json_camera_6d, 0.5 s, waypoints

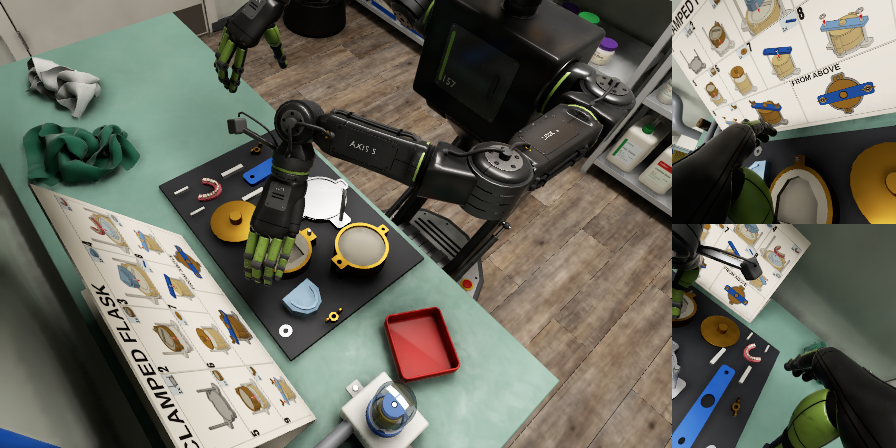R -149 -286 823, -7 57 82, -77 50 -41, 96, tips 15 -12 123, 21 106 124, 4 106 125, -13 107 122, -28 104 102. L -113 32 760, -6 57 82, 32 -77 56, 96, tips 15 29 114, 21 -122 114, 4 -122 115, -13 -123 111, -29 -118 91. Base. Camera 1618, 7 -57 -82
{"right": {"position": [-0.149, -0.286, 0.823], "rotation": [0.640, 0.657, -0.400, -0.766, 0.499, -0.406], "gripper": 0.096, "thumb": [0.015, -0.012, 0.123], "index": [0.021, 0.106, 0.124], "middle": [0.004, 0.106, 0.125], "ring": [-0.013, 0.107, 0.122], "little": [-0.028, 0.104, 0.102]}, "left": {"position": [-0.113, 0.032, 0.760], "rotation": [-0.944, -0.297, 0.140, 0.323, -0.765, 0.557], "gripper": 0.096, "thumb": [0.015, 0.029, 0.114], "index": [0.021, -0.122, 0.114], "middle": [0.004, -0.122, 0.115], "ring": [-0.013, -0.123, 0.111], "little": [-0.029, -0.118, 0.091]}, "base": [0.000, 0.000, 0.000]}

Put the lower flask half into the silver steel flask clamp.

{"right": {"position": [-0.148, -0.286, 0.823], "rotation": [0.640, 0.657, -0.398, -0.765, 0.499, -0.407], "gripper": 0.096, "thumb": [0.015, -0.012, 0.123], "index": [0.021, 0.106, 0.124], "middle": [0.004, 0.106, 0.125], "ring": [-0.013, 0.107, 0.122], "little": [-0.028, 0.104, 0.102]}, "left": {"position": [-0.092, 0.016, 0.773], "rotation": [-0.945, -0.294, 0.146, 0.323, -0.761, 0.562], "gripper": 0.096, "thumb": [0.015, 0.029, 0.114], "index": [0.021, -0.122, 0.114], "middle": [0.004, -0.123, 0.115], "ring": [-0.013, -0.122, 0.111], "little": [-0.029, -0.119, 0.091]}, "base": [0.000, 0.000, 0.000]}
